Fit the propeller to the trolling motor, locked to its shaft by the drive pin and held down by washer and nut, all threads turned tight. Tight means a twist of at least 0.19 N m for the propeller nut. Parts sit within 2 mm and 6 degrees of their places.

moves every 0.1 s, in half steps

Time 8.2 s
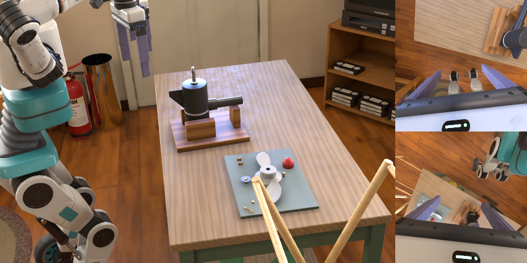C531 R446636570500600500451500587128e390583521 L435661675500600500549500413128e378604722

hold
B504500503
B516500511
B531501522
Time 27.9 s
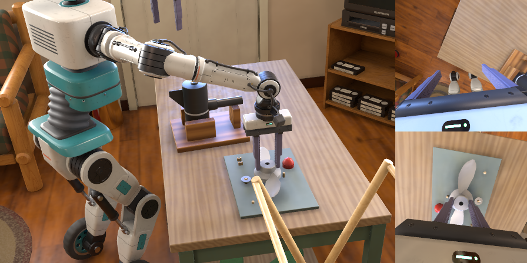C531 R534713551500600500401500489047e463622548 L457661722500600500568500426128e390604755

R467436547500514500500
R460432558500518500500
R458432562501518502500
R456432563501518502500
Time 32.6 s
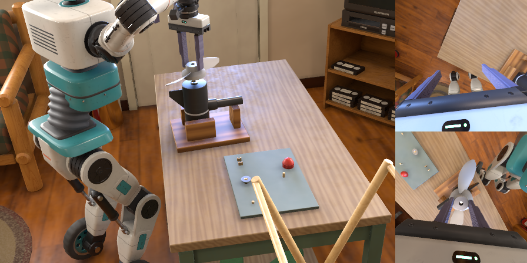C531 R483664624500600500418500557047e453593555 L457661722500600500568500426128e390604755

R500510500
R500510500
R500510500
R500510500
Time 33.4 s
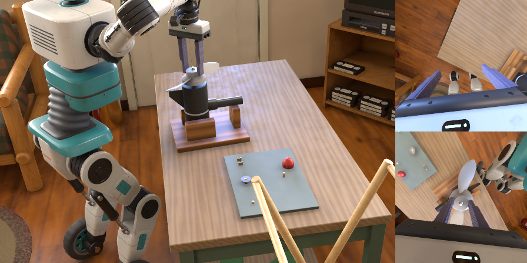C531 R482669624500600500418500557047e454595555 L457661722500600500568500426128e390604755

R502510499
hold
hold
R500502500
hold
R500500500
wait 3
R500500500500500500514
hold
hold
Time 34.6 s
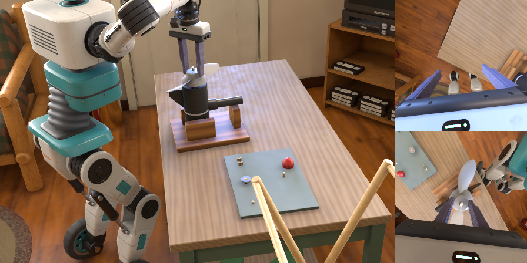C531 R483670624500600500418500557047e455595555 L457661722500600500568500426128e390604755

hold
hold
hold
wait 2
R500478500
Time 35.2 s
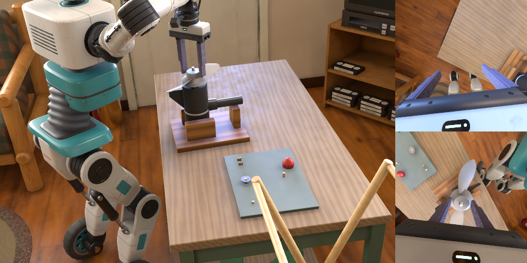C531 R483670624500600500418500557061e455595555 L457661722500600500568500426128e390604755

R500454496
R508438479
R520436458501500502497
R532458432
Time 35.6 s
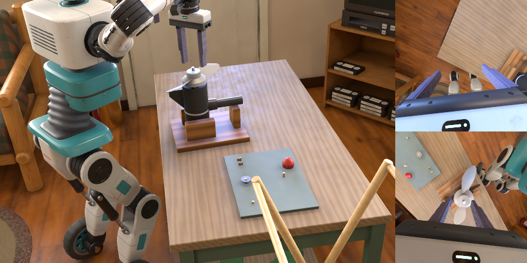C531 R485658620500600500418500557061e450595553 L457661722500600500568500426128e390604755

R540488414500498500500e464528470
R541522411e463526473
R538548418497498499496
R536564423
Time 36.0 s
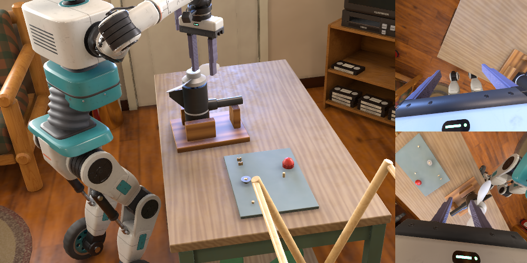C531 R493661602499600501417499556054e442601546 L457661722500600500568500426128e390604755

R534570424497498499500
R534572424
R535572426496498498497
R535570426
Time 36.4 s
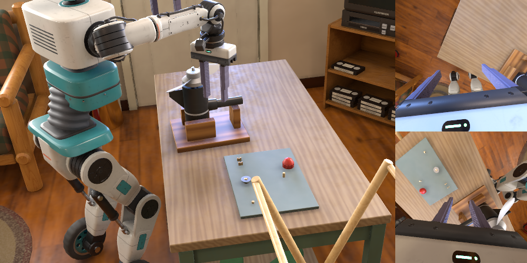C531 R501676585499600501416499555051e438606543 L457661722500600500568500426128e390604755

R535570426499498498500
R535570426499496498500
R535572426497496499497
R534570427
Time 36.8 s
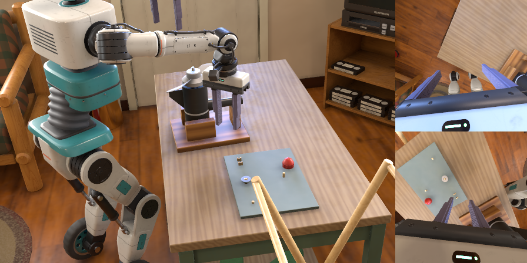C531 R508691569499600501415499553048e440609542 L457661722500600500568500426128e390604755

R535568429
R532564432499498498500
R529560439
R524548449
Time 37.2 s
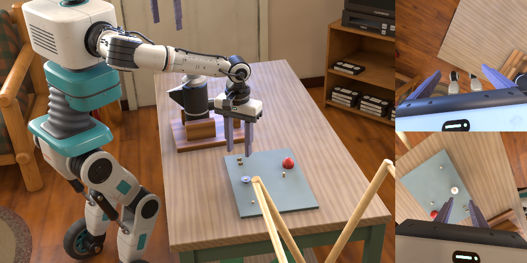C531 R515705554499600501415499552048e445614542 L457661722500600500568500426128e390604755

R519536461499498498497
R513524474
R509514483
R503506494
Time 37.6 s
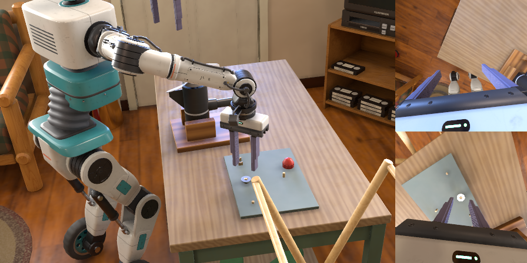C531 R518711548500600501414499551045e448617542 L457661722500600500568500426128e390604755

R502502499
hold
hold
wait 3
R498518501
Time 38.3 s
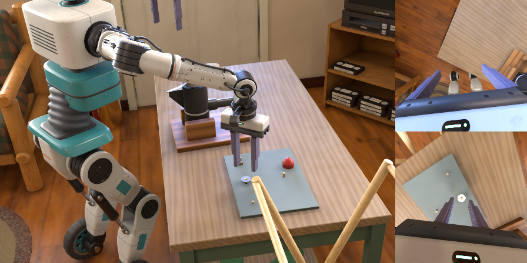C531 R518712548500600500414500551045e448617542 L457661722500600500568500426128e390604755

R498536501
R499544503
R501542502
R501534502
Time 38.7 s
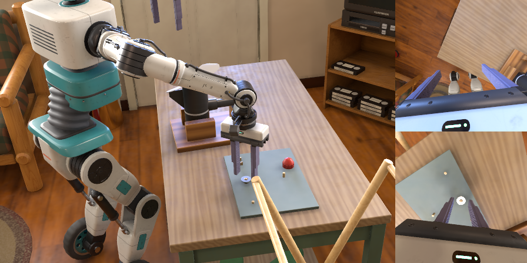C531 R518720548500600500414500551045e451619543 L457661722500600500568500426128e390604755

R500522500
R500512500
hold
hold
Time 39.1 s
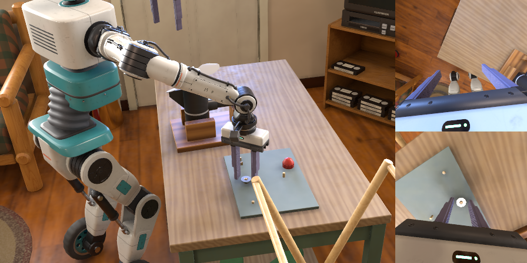C531 R518723548500600500414500551045e452620543 L457661722500600500568500426128e390604755

R500500500500500500479
hold
hold
hold
hold
R500500500500500500493
hold
R500500500500500500504
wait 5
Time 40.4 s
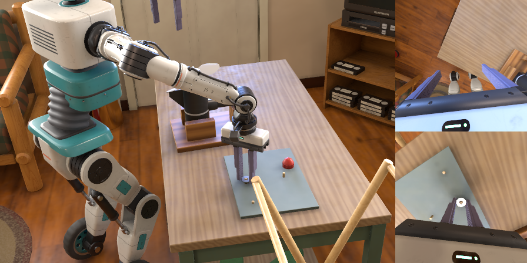C531 R518723548500600500414500551029e452620543 L457661722500600500568500426128e390604755

R497478502
R493456509500498500500
R486440531500494500500
R476434554500490500500
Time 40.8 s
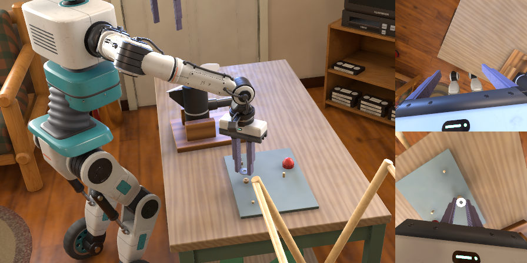C531 R517715551500600500413500549029e449617542 L457661722500600500568500426128e390604755

R470430564500486500500
R468428568501486502500
R467428570501486502500
R467430570501486502500
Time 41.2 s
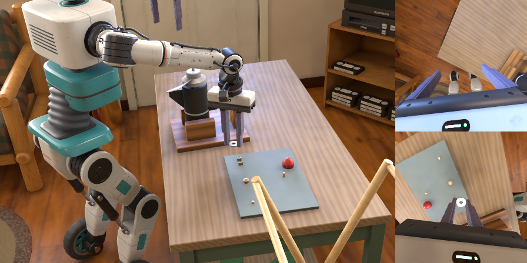C531 R510700566501600499408501540029e441610542 L457661722500600500568500426128e390604755

R467430570501486502500e483492498
R469428569501486502500
R468428568501486502500
R466430569503486501500
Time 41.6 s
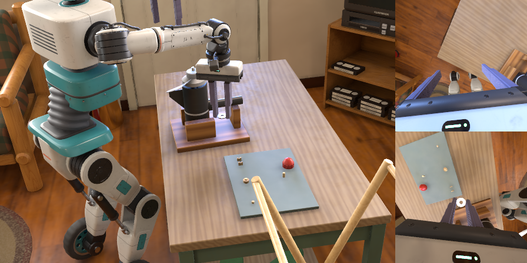C531 R503684581501600499405501530029e439608542 L457661722500600500568500426128e390604755

R467428570503486501500
R470428571501486502500
R470430571501486502500
R468430572501486502500
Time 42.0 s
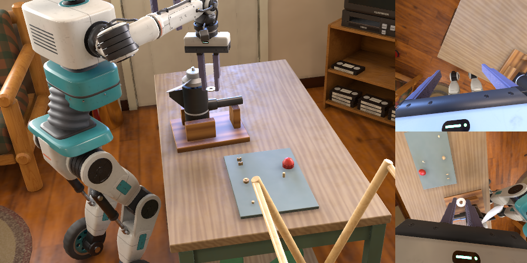C531 R496668596501600499402501520029e442607543 L457661722500600500568500426128e390604755

R466434573501484502500
R466442576504484502500e540476525
R462462582504486502500e531458533
R462482585501488502500e537462536
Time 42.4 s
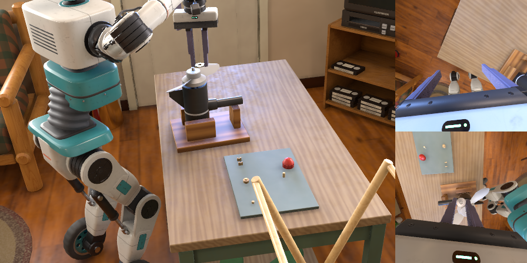C531 R488655612501600499400501508029e451602549 L457661722500600500568500426128e390604755

R469506569501490502500e538480529
R479524552504492502500e529492518
R489530529
R495526512503498501500
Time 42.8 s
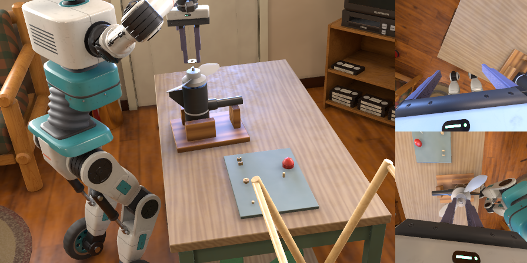C531 R482659624500600499400500502029e457598554 L457661722500600500568500426128e390604755

R499516503
hold
hold
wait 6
R501502502
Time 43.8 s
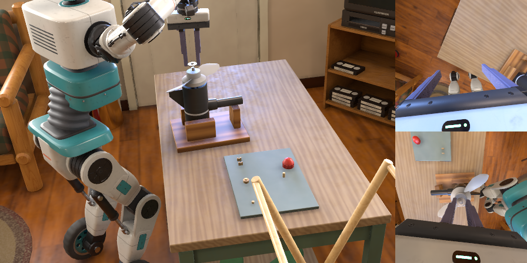C531 R482661624500600500400500502029e457599553 L457661722500600500568500426128e390604755

R501506502
R501510502
R500510500
R500510500
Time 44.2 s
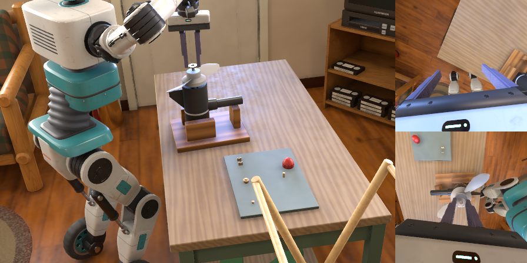C531 R482663624500600500400500502029e458600553 L457661722500600500568500426128e390604755

R500510500
R500510500
R500510500
R500510500
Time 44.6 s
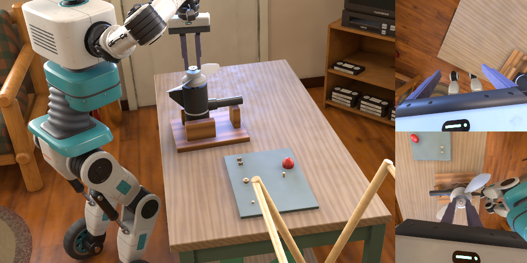C531 R482665624500600500400500502029e458601553 L457661722500600500568500426128e390604755

R500510500
R500508500
R500504500
hold
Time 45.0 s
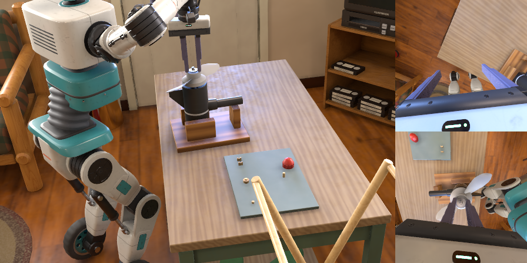C531 R483666624500600500400500502029e459601553 L457661722500600500568500426128e390604755

hold
R500502500500500500513
hold
hold
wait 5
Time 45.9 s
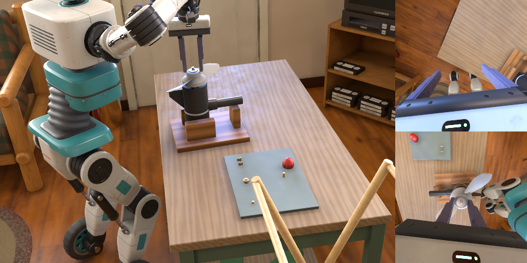C531 R483666624500600500400500502042e459601553 L457661722500600500568500426128e390604755

R502480496500498500500
R512462488
R536464470500492500500
R558478449500482500503
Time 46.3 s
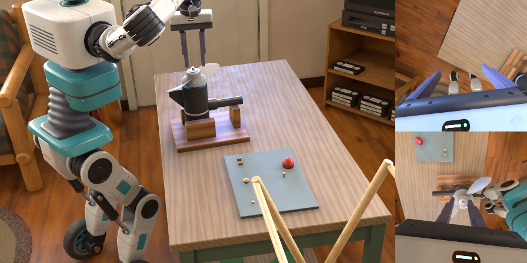C531 R486661621500600500400500499042e457602552 L457661722500600500568500426128e390604755

R573496439500478500500e493526483
R575514435500478500500e495522487
R570534438499478498500e496520489
R568550442499478498500
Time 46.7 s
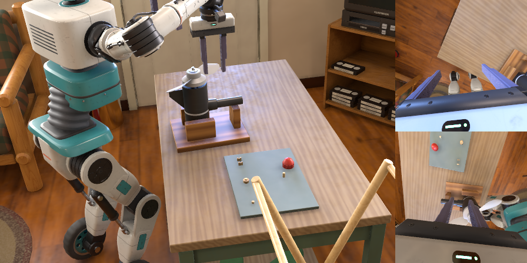C531 R502663608499600501402499482045e456607549 L457661722500600500568500426128e390604755

R566560443499478498500
R564562444498478497500
R563562445496478498500
R565562445497478499503
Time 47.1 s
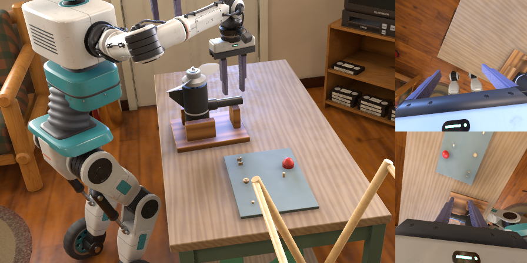C531 R516676596499600500406500466045e458611548 L457661722500600500568500426128e390604755

R565562445499478498500
R564562444499478498500
R564560444499478498500
R565562445499478498504
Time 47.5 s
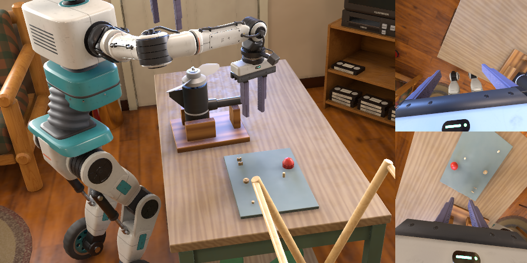C531 R530689584499600500413499451045e463617549 L457661722500600500568500426128e390604755

R565562445499478498500
R565560445498478497500
R558558449498480497500
R554552454499482498500
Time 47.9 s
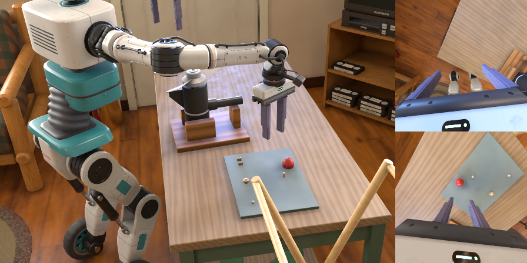C531 R543702572499600500422500438049e471625553 L457661722500600500568500426128e390604755

R545542462499486498500
R535532473499488498500
R524520481499492498500
R515512489499496498500
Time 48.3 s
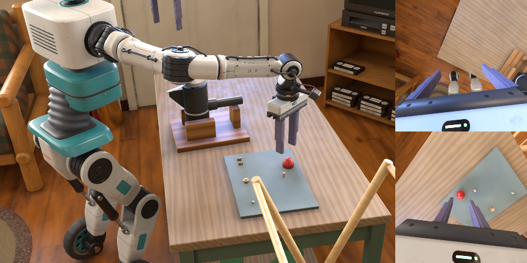C531 R551710566499600500428500431049e477632557 L457661722500600500568500426128e390604755

R506506494
hold
R500500500
hold
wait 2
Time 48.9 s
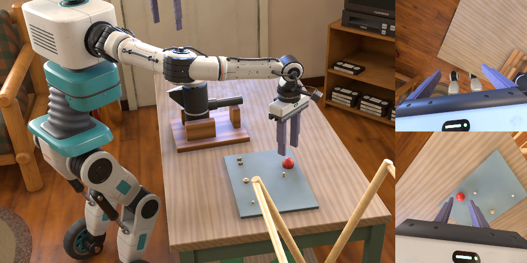C531 R551710565500600500428500430049e477633557 L457661722500600500568500426128e390604755

hold
R502516499
R503532501
R504540502
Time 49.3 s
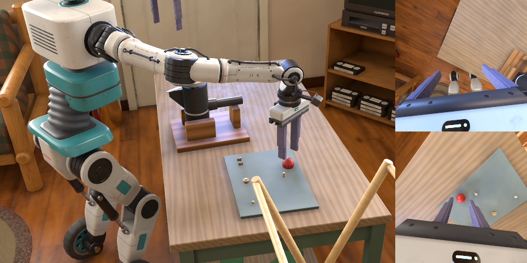C531 R552715565500600500428500430049e478634558 L457661722500600500568500426128e390604755

R503540501
R502536499
R500532500
R500526500
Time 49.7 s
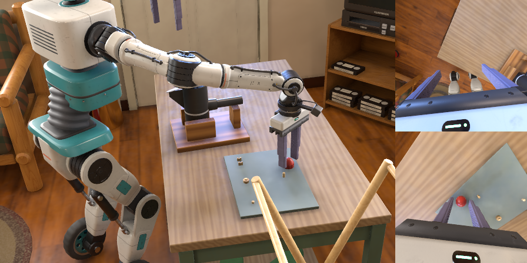C531 R552722565500600500428500431049e479637559 L457661722500600500568500426128e390604755

R500520500
R500510500
R500504500
hold
R500500500500500500480
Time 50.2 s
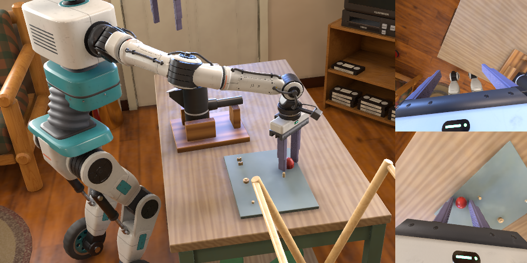C531 R552725565500600500428500431049e480638560 L457661722500600500568500426128e390604755

hold
hold
hold
R500500500500500500492
hold
hold
R500500500500500500504
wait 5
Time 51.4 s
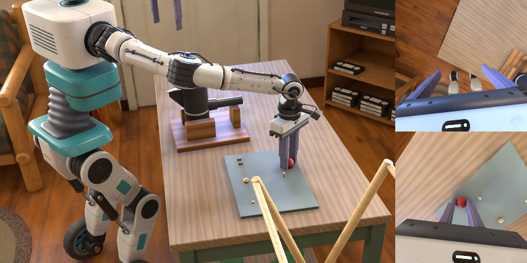C531 R552725565500600500428500431033e480638560 L457661722500600500568500426128e390604755

R498478501
R491456505500496500500
R473442521500486500500
R455438538500476500500
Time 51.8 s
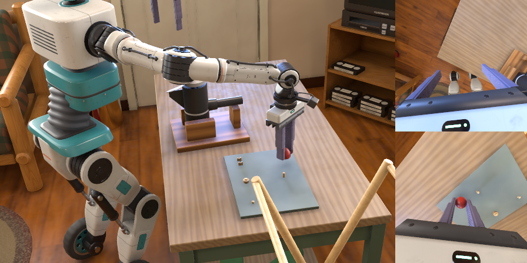C531 R548715568500600499433500425033e477632557 L457661722500600500568500426128e390604755

R446434546500470500500
R443432549503468501500
R442432551502466503500
R440432552502466503500
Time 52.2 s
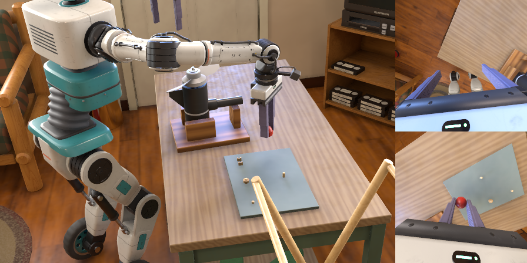C531 R536700579500600499454500411033e468620552 L457661722500600500568500426128e390604755

R442432551501468502500
R442430551501468502500
R442430551501466502500
R442432551501466502500
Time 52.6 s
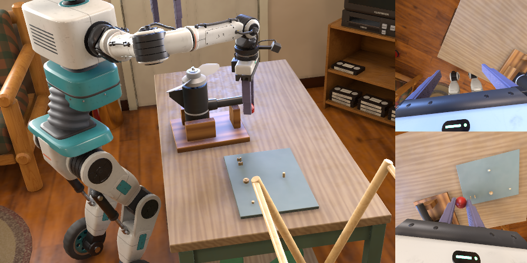C531 R523685590501600499477499403033e461613549 L457661722500600500568500426128e390604755

R442432551501468502500
R442430551501468502500
R442430551501468502500
R442432551501466502500
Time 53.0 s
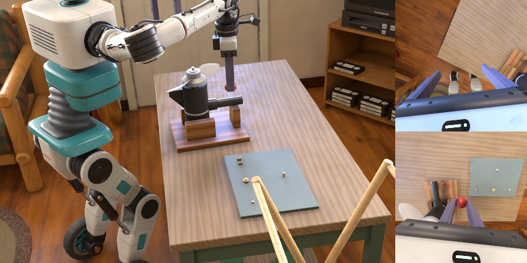C531 R510670600501600499501499400033e457611548 L457661722500600500568500426128e390604755

R442432551501466502500
R442434551502468503500e506484510
R437442555502468503500e496456516
R433452560501466502500e498458517
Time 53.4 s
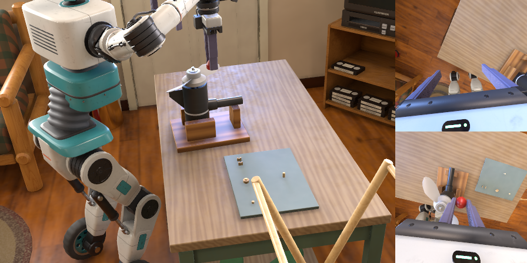C531 R497657612501600499526499403033e457607550 L457661722500600500568500426128e390604755

R431470561501466502500e510476517
R435490559502470503500e518488515
R447510547504476502500e518500510
R464524533503482501500e515506505
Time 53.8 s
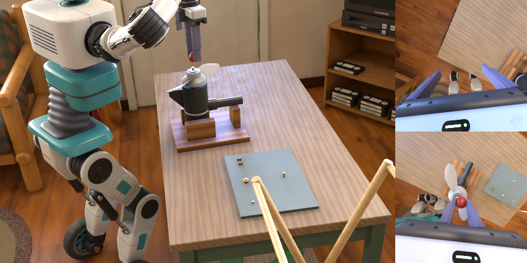C531 R484656622501600499546499411033e460603553 L457661722500600500568500426128e390604755

R482528517503490501500e512514500
R495526507501496502500e509512499
R499514503501498502500
R499504503
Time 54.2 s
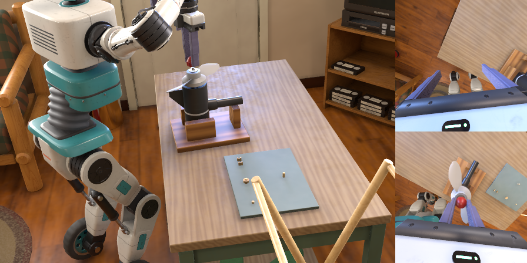C531 R482660624500600500549500413033e462605553 L457661722500600500568500426128e390604755

hold
R500500500
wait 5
R500502500
R502506499
